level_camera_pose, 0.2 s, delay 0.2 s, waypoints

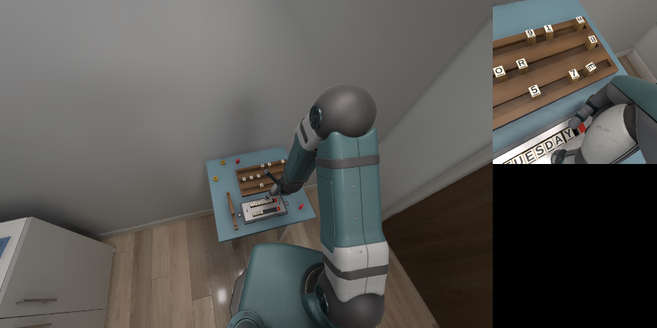R 107 807 372, -51 85 -15, 61 47 64, 19, tips 15 23 124, 16 71 126, 6 43 74. Base. Head 14 56. Camera 899, 0 83 56, 100 0 0
R527702343449585485561547564019t500500500i500500500m500500500 B500500500 E500500

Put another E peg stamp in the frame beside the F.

R536702354441580505579559485019t501499500 E503500
